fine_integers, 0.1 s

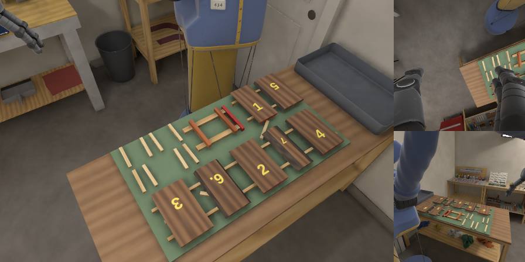R 539 -789 498, 1 4 -100, 4 100 4, 152, tips 0 -92 177, 15 90 178, -15 90 178. Base. Camera 1326 -326 1032, -59 9 -80, 14 99 1
53896,-78874,49751,559,31340,597,15230,0,-9177,17671,1517,9016,17822,-1517,9016,17822,0,0,0

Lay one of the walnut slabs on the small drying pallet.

52708,-78994,48520,841,31286,1021,15230,0,-9174,17672,1517,9012,17824,-1517,9011,17824,-17,15,-4
